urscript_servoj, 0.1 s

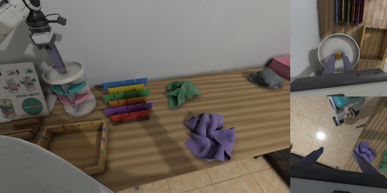R joints 115 70 -81 126 -63 110 -83, 310 -290 344, 0 0 -100, 58 81 0, 128. L joints 87 73 -64 59 77 -109 122, 426 631 270, 0 0 -100, -66 -75 0, 28. Torso joints 389. Base. Camera 143 38 583, 64 33 -69, 46 -89 0
servoj([2.0113, 1.2217, -1.4167, 2.1962, -1.0945, 1.9262, -1.4459]) # right
rq_move(0) # right
servoj([1.5162, 1.2784, -1.1257, 1.0359, 1.3485, -1.8965, 2.1340]) # left
rq_move(199) # left
set_torso([0.389])
set_base([0.000, 0.000, 0.0000])

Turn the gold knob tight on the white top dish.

servoj([2.0108, 1.2234, -1.4167, 2.1974, -1.0950, 1.9256, -1.4465]) # right
servoj([1.5119, 1.2769, -1.1151, 1.0352, 1.3439, -1.9012, 1.6615]) # left
rq_move(255) # left
set_base([0.000, 0.000, -0.0002])
